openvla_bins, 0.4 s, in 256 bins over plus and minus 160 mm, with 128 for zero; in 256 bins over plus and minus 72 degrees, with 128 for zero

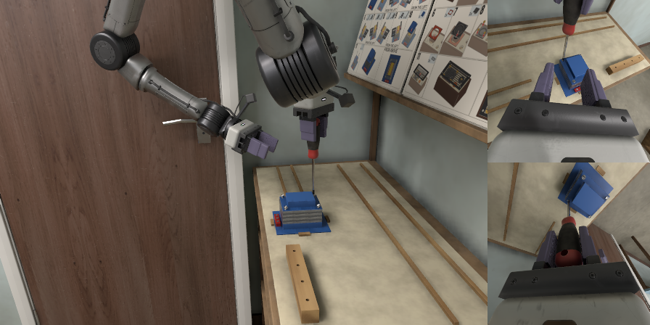R 171 -71 910, 6 94 34, -71 28 -65, 33. L 63 -39 977, 84 45 -30, -47 33 -82, 45. Base. Camera 489, -5 -94 -34

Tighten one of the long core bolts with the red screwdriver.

128 125 127 126 89 113 0 128 128 128 128 128 128 123 128 128 128
